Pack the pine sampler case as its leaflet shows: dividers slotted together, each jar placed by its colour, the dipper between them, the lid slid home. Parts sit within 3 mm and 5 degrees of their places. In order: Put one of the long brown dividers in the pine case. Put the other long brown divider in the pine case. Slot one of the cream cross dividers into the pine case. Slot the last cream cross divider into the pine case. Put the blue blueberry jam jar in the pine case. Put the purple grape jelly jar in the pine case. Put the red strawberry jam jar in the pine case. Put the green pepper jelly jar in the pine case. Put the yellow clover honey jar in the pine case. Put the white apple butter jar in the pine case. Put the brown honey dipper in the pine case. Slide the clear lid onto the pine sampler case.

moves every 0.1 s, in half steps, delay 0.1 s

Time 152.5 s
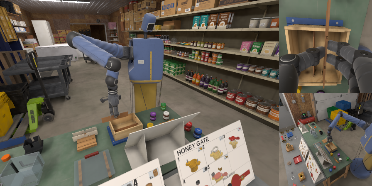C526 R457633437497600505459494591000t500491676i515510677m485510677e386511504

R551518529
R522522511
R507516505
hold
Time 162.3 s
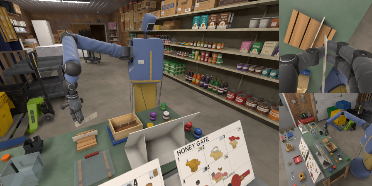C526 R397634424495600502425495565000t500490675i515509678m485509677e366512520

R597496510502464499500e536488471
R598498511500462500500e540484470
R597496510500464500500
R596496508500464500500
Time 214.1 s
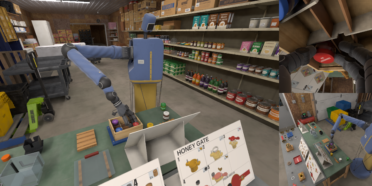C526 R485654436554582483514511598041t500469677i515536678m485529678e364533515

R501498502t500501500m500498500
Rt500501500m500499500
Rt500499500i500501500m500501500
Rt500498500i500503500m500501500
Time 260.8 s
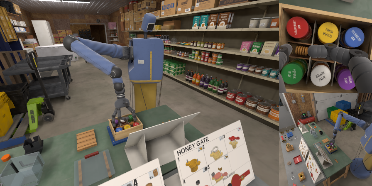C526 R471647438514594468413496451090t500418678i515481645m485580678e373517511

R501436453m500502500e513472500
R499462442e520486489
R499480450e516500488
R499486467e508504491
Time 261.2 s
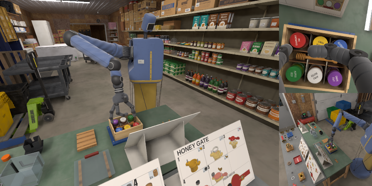C526 R470634429514594468413496451090t500419677i515481645m485582678e376510512

R500490487
R502494499
hold
hold
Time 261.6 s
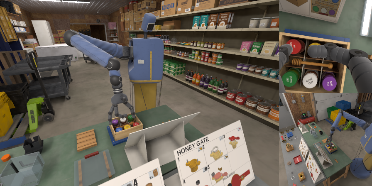C526 R470633424514594469413496451090t500419677i515481645m485583678e377510511

R496498495502506499500t500514500i500541533m500492500
R488500489502512499500t500518500m500488500
R479500481503520498500m500489500
R473500473505526496500t500511499m500489500
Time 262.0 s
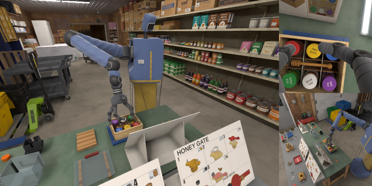C526 R468633423513594469411497454089t500429677i515506671m485576678e377511511

R468500467503532495500t500509500m500489500
R464502465503534495500t500512500m500489500
R461502464505534496500t500513500m500489500
R461502464506536495500t500511500m500488500
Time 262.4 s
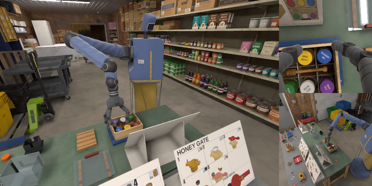C526 R461634415510595470403502475077t500443677i515521678m485563678e377513510

R464502465506536495500t500512500m500488500
R464500465505534496500t500512500m500488500e513510487
R463500463505536496500t500512500m500488500
R461500464505536496500t500513500m500488500
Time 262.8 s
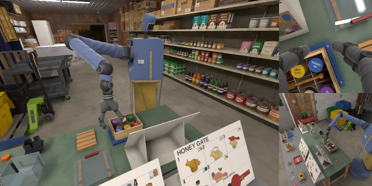C526 R453635407506596473400507502056t500457677i515521678m485549678e379516507

R461502464505536496500t500513500m500488500
R463502463505534496500t500512500m500488500
R463502463505534496500t500506500m500488500
R463502463505534496500t500504500m500487500
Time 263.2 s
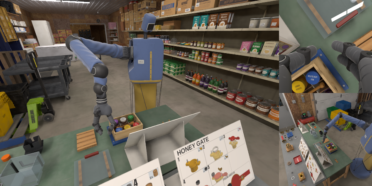C526 R444636399503597476405510529033t500473677i515521678m485535678e382519504

R462502462505536496500t500503499i500498500m500499500
R463500463503536495500t500508498i500495499m500498499
R464502465505536496500t500502500i500499500m500498500
R463504466505536496500t500499500i500502500m500494500
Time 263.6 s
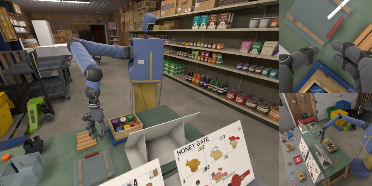C526 R435638390501598480416512553023t500478676i515520678m485528678e385523501

R469510468505534496500
R474518474505534496500
R482524481505536496500
R484530487505534496500
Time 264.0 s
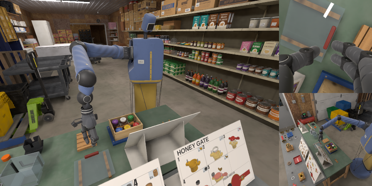C526 R428641383500599484433511574022t500477676i515522678m485522678e391528496

R492534493505532496500
R498534497503528498500
R500528500502520499500
R501518502502514499500
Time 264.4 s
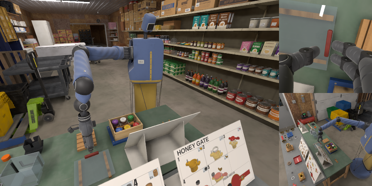C526 R426648380500599488453510588022t500477676i515522678m485522678e395535493

R502506503
hold
hold
hold
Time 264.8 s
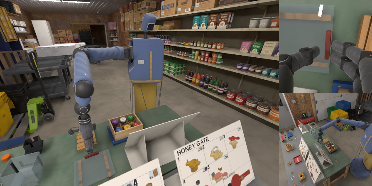C526 R425651381500599489459510591022t500477676i515522678m485522678e396538492

R502510503
R502524503
R501534504
R501536504e505522496
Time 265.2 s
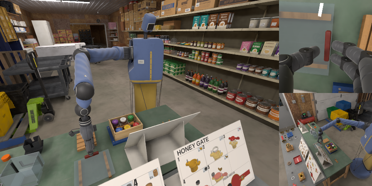C526 R425655381499599489459509591022t500477676i515522678m485522678e396539492

R502532503497500500500
R502522503
R502510503
R502502503500500500500
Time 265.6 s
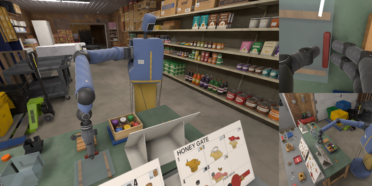C526 R425662381500599489459510591022t500477676i515522678m485522678e395543491

hold
hold
Rt500504500i500496500m500496500
Ri500495500m500495500
Rt500504500m500495500
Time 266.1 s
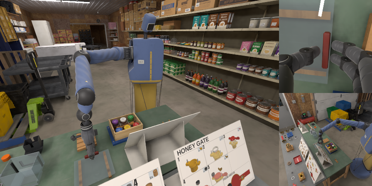C526 R425662381500599489459510591019t500479676i515520678m485520678e395543491

Rt500504500i500495500m500495500
Rt500504500i500495500m500494500
Rt500504500i500495500m500499500
Rt500504498i500497498m500496498
Rt500513494i500490495m500489495
Rt500521489i500484492m500482492
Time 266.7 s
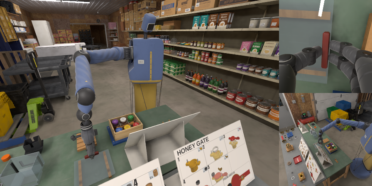C526 R425662381500599489459510591011t500482677i515516679m485516679e395543491

Rt500522489i500483492m500481492
Ri500483493
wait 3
R501492502
R501486502
R502474503
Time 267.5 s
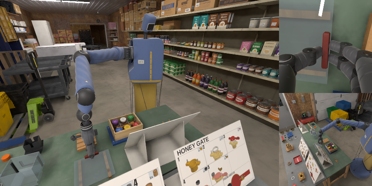C526 R425662381500599489459510591008t500484676i515515677m485515678e395543491

R502456503
R502436503
R503416508
R503408520
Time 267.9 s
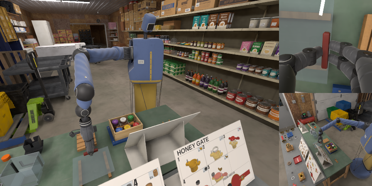C526 R425654381500599489459510591008t500484676i515515677m485515678e394538492

R510424551
R515452583
R517478602
R521490606e435488550
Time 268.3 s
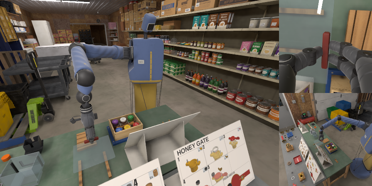C526 R427639391499599488459511591008t500484676i515515677m485515678e385529499

R522498608
R522498608
R522500608
R521498606e458484544
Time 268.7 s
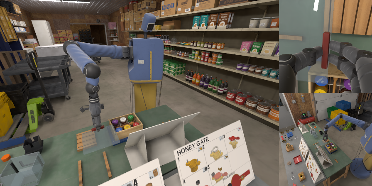C526 R431638414499599488459511590008t500484676i515515677m485515678e371527511

R519498607e465470543
R522496608e464484541
R523500609e461498541
R520500609e463506540
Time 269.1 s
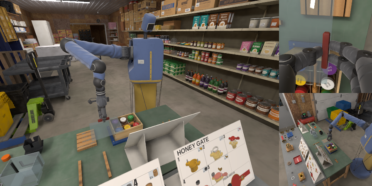C526 R435638437499599488459511590008t500484676i515515677m485515678e361522520

R520500609e464508539
R520500609e469506538
R520498609e470506536
R522498608e475506533
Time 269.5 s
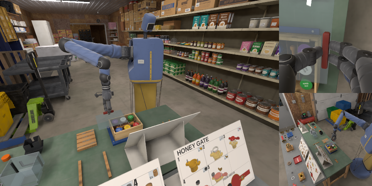C526 R438639460500599488459511591008t500484676i515515677m485515678e354522529

R522498608e472508532
R522500608e475510530
R519502600e482508525
R516508584e488510517
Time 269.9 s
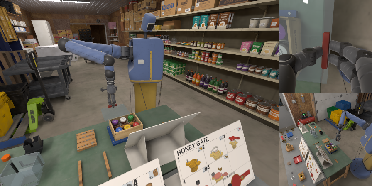C526 R442639483500599488459511591008t500484676i515515677m485515678e349523535

R512516557500500503500e500512500
R507524528498500507500e506512485
R505516509e510506487
hold
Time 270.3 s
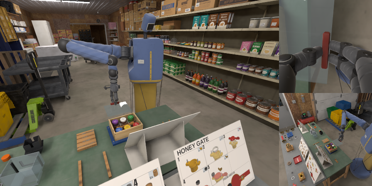C526 R444642495497599487459511590008t500484676i515515677m485515678e349524534

hold
hold
R503506500
R504516499
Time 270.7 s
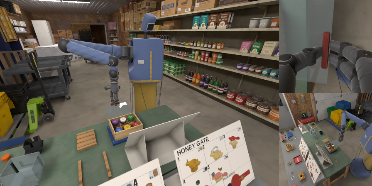C526 R444643496497599487459510590008t500484676i515515677m485515678e350524534

R507514499
R511504501499498498500
R508502501499498496500
R504504499501500494500
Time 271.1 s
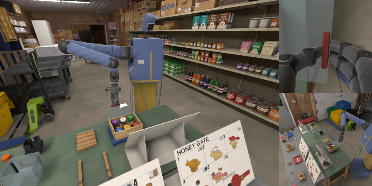C526 R445646495497599487458510590008t500484676i515515677m485515678e350526532

R505504493501500494500
R507502487500500497500
R509498483
R510498484
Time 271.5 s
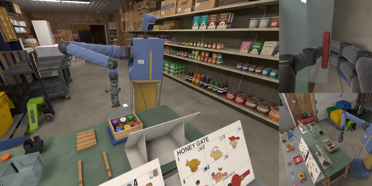C526 R446648493500599488458511590008t500484675i515515677m485515678e349528533

R507498492
hold
hold
R502496503
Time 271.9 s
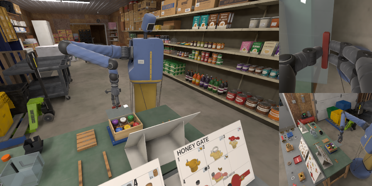C526 R447648491500599488459511590008t500484675i515515677m485515678e350528532

R504496499
R508496488
R514494476
R520494461
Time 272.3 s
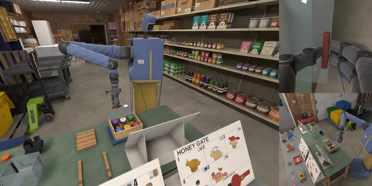C526 R447648490500599488458511590008t500484675i515515677m485515678e351528531

R524494450e529492469
R528496439e533492464
R533496435e536498461
R533496433e537500460
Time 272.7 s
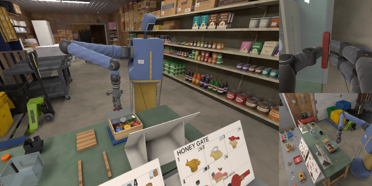C526 R452647479500599489458510590008t500484676i515515677m485515678e358526523

R532494434
R528494442
R524496453
R518496468
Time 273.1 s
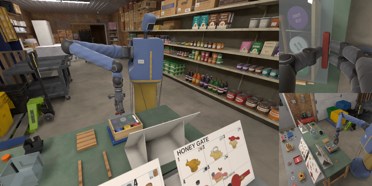C526 R459647465500599489458510590008t500484675i515515677m485515678e366525515

R514496479
R510496484
R509496485
R505496491
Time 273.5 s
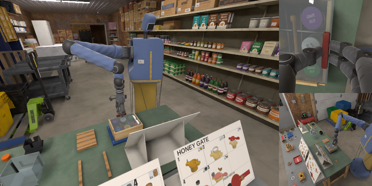C526 R462647459500599489458510590008t500484676i515515677m485515678e370525511

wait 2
Rt500511496i500491497m500490497
Rt500501500i500499500m500499500
Rt500498500i500501500m500501500
Rt500497500i500502500m500502500
